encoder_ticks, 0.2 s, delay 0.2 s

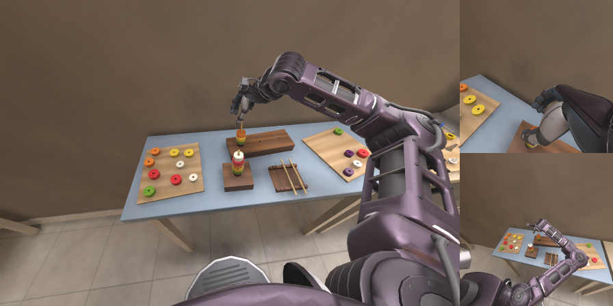R joints 86 54 -69 112 73 -71 66, 525 -123 1056, -1 37 -93, 100 1 0, 40, tips 13 13 105, 20 65 106, 5 66 106, -9 34 55, -18 34 49. Torso joints 634. Base. Camera 127 -19 1351, 64 -13 -76, -21 -98 0
3024,2664,1259,3325,2873,1244,2796,40,13,13,105,20,65,106,5,66,106,-9,34,55,-18,34,49,634,0,0,2048

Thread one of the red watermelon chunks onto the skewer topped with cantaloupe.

3112,2538,1097,3422,2765,1249,3063,39,13,13,105,20,65,106,5,66,106,-9,34,55,-18,33,50,634,0,0,2048
